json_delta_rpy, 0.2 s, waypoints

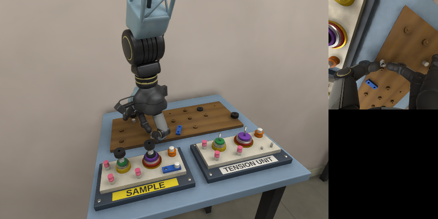R 682 -80 27, 6 0 -100, 99 -13 6, 16, tips 0 -20 158, 30 125 157, 0 18 160, -30 125 157. Base. Camera 307 201 382, 64 -59 -50, -71 -70 -8

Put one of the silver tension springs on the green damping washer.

{"arm": {"position": {"x": -0.1, "y": -0.1, "z": 0.4}, "grip": 0.05, "thumb": {"thumb_x": 0.0, "thumb_y": 5.0, "thumb_z": 0.0}, "index": {"index_x": 0.0, "index_y": 0.1, "index_z": -0.1}, "middle": {"middle_x": 0.0, "middle_y": -5.0, "middle_z": 0.0}, "ring": {"ring_x": 0.0, "ring_y": 0.4, "ring_z": 0.1}}}
